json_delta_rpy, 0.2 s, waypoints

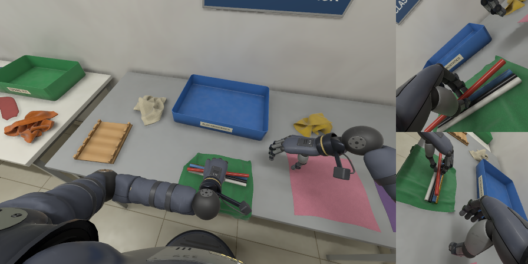R 442 -242 122, 0 0 -100, 38 92 0, 60, tips 15 9 124, 21 84 125, 4 84 125, -13 84 121, -28 87 109. L 393 -25 55, 34 -4 -94, -93 13 -34, 8, tips 15 -34 124, 21 -58 125, 4 -56 125, -13 -53 122, -28 -54 109. Base. Head 10 52. Camera 124 13 641, 60 11 -79, 17 -98 0

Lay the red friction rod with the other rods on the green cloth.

{"right": {"position": {"x": 0.0, "y": 0.3, "z": 0.1}, "thumb": {"thumb_x": 0.0, "thumb_y": 0.1, "thumb_z": 0.0}, "index": {"index_x": 0.0, "index_y": 0.2, "index_z": 0.0}, "middle": {"middle_x": 0.0, "middle_y": 0.2, "middle_z": 0.0}, "ring": {"ring_x": 0.0, "ring_y": 0.2, "ring_z": 0.0}, "little": {"little_x": 0.1, "little_y": 0.2, "little_z": -0.3}}, "left": {"position": {"x": -0.4, "y": -1.1, "z": -7.6}, "rotation": {"roll": 1.1, "pitch": -0.3, "yaw": -2.3}, "grip": 0.00, "thumb": {"thumb_x": -0.6, "thumb_y": -16.1, "thumb_z": -5.4}, "index": {"index_x": -0.4, "index_y": 9.7, "index_z": -3.5}, "middle": {"middle_x": 0.2, "middle_y": 3.4, "middle_z": -1.4}, "ring": {"ring_x": 0.9, "ring_y": 3.3, "ring_z": -1.4}, "little": {"little_x": 0.1, "little_y": -0.6, "little_z": 0.0}}, "base": {"forward": 0.1, "left": 0.0, "turn_left": 0.0}, "head": {"pan": 0.1, "tilt": 0.0}}
